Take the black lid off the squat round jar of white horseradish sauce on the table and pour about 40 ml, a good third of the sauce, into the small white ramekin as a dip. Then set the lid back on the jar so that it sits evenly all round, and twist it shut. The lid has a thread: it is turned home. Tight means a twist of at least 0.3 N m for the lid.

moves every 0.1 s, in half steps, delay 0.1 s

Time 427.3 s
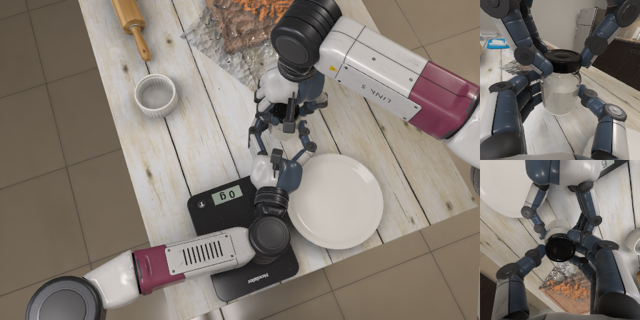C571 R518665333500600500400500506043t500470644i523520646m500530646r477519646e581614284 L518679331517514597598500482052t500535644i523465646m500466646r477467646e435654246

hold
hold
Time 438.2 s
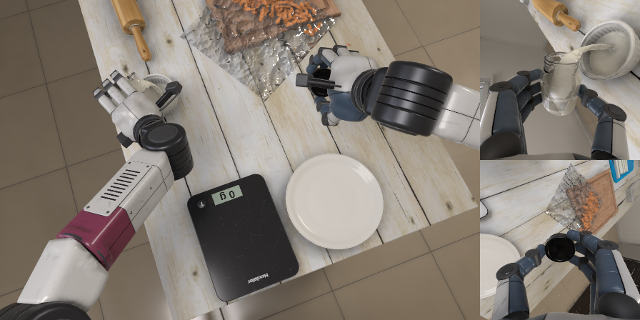C571 R532649337477581554509446584043t500469644i523520646m500530646r477519646e618626283 L437680345447552567546584472052t500535644i523465646m500466646r477467646e442619238

hold
hold
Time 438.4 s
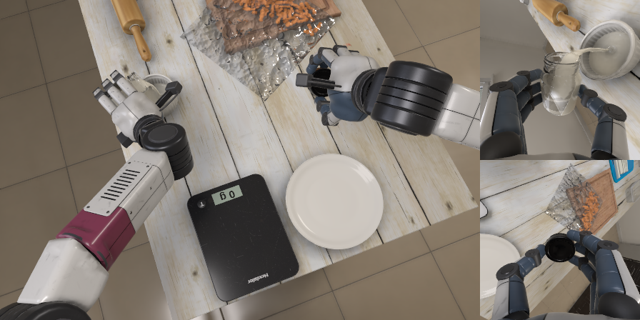C571 R532649337477581554509446584043t500469644i523520646m500530646r477519646e618626283 L437680345447552567546584472052t500535644i523465646m500466646r477467646e442619238

hold
L499500498503500497500
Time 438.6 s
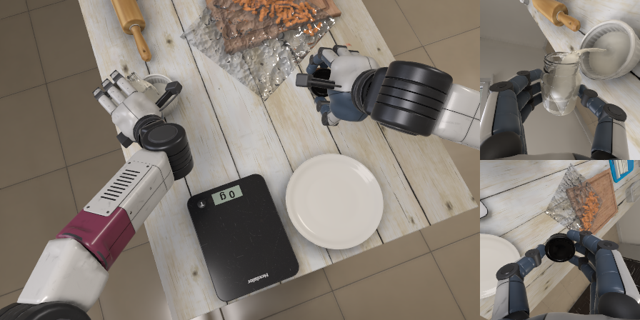C571 R532649337477581554509446584043t500469644i523520646m500530646r477519646e618626283 L437680345447552567546584472052t500535644i523465646m500466646r477467646e442619238

L499502498507500491500
L499504498514500482500
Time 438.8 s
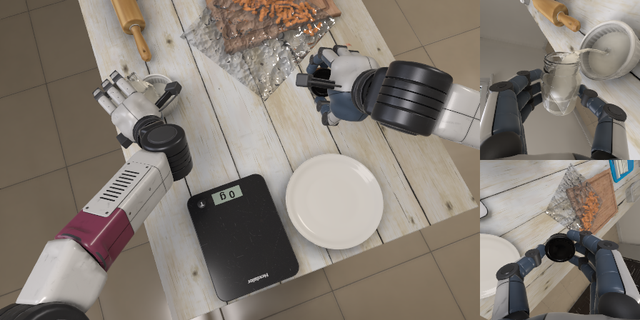C571 R532649337477581554509446584043t500469644i523520646m500530646r477519646e618626283 L437680345448552568548584473052t500535644i523465646m500466646r477467646e441619238

L497506499518500476500
L497506497520500473500
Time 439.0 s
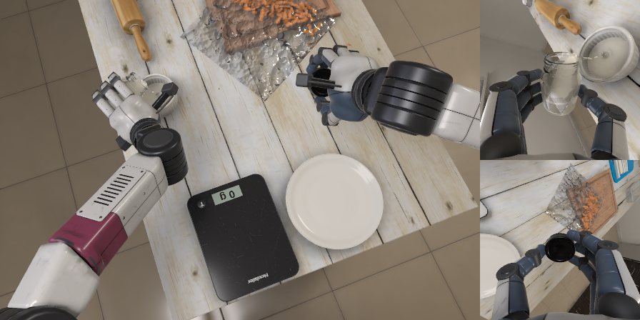C571 R532649337477581554509446584043t500469644i523520646m500530646r477519646e618626283 L437681345452551571554581478052t500535644i523465646m500466646r477467646e439619237

L499506498520500473500
L499504498515500479500
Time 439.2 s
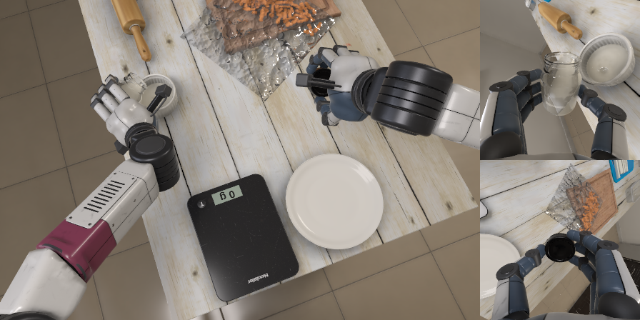C571 R532649337477581554509446584043t500469644i523520646m500530646r477519646e618626283 L437682345457550575562577484052t500535644i523465646m500466646r477467646e435619235

L500502500511500485500
hold
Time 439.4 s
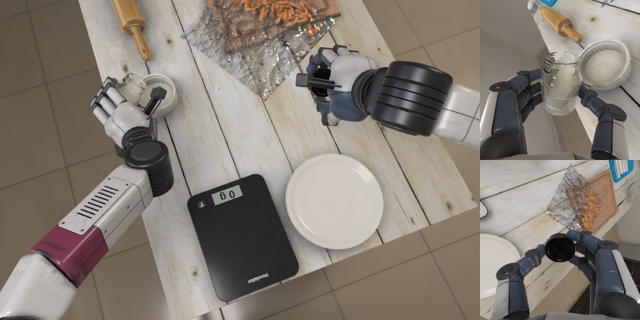C571 R532649337477581554509446584043t500469644i523520646m500530646r477519646e618626283 L437682345460549577567573488052t500535644i523465646m500466646r477467646e432621234

hold
hold
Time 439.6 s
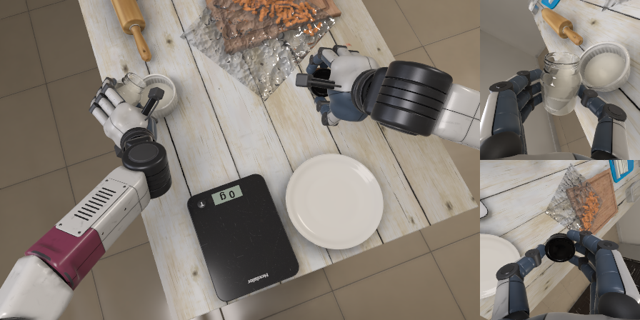C571 R532649337477581554509446584043t500469644i523520646m500530646r477519646e618626283 L437682345461549578569572489052t500535644i523465646m500466646r477467646e430621233

hold
hold
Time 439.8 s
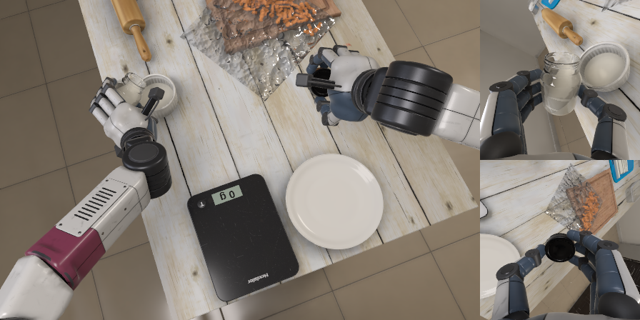C571 R532649337477581554509446584043t500469644i523520646m500530646r477519646e618626283 L437682345461549578569572489052t500535644i523465646m500466646r477467646e430621233

hold
hold
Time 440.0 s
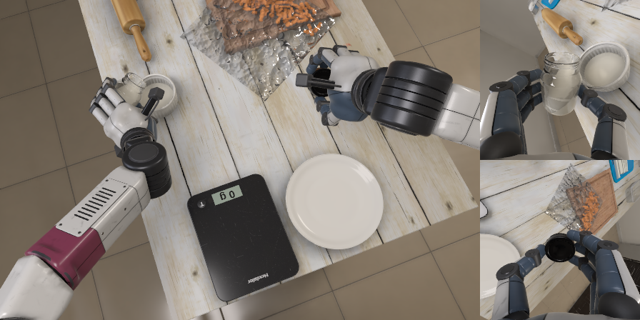C571 R532649337477581554509446584043t500469644i523520646m500530646r477519646e618626283 L437682345461549578569572489052t500535644i523465646m500466646r477467646e430621233

hold
hold
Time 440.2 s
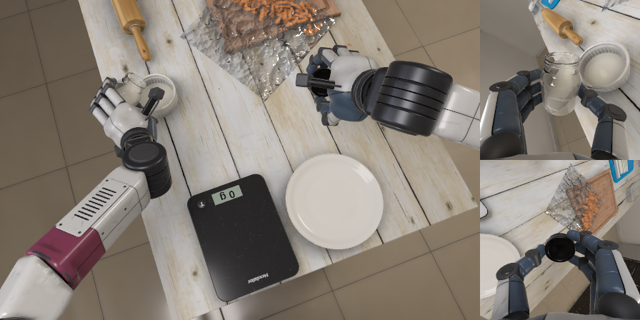C571 R532649337477581554509446584043t500469644i523520646m500530646r477519646e618626283 L437682345461549578569572489052t500535644i523465646m500466646r477467646e430621233

hold
L499500498503500497500
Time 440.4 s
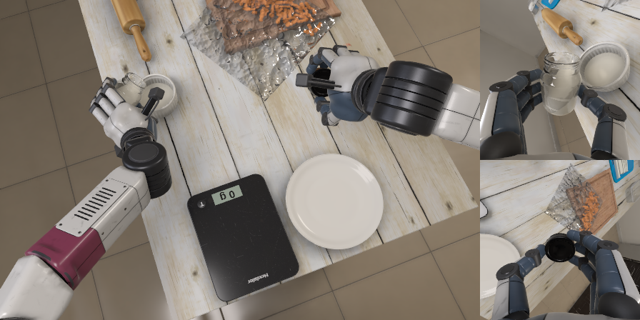C571 R532649337477581554509446584043t500469644i523520646m500530646r477519646e618626283 L437682345461549578569572489052t500535644i523465646m500466646r477467646e430621233

L500500500505500492500
L500500500509500486500
